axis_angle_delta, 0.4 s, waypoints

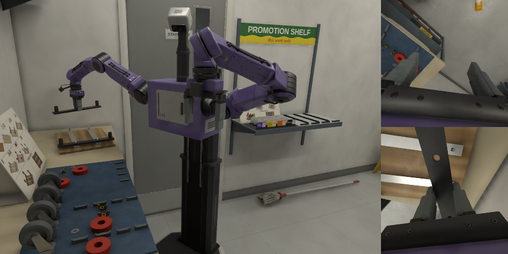R 145 -801 182, 0 1 -100, -8 -100 -1, 34. L 437 391 358, 0 0 -100, 0 100 0, 94. Base. Camera 1041 805 550, -76 -58 -27, -61 79 2

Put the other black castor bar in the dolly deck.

right position: -0.9 -1.3 -9.0; rotation: -0.02 -0.01 -1.00 16.5; gripper: 2.4
left position: 0.0 0.2 -0.1
base: 0.0 0.0 0.0
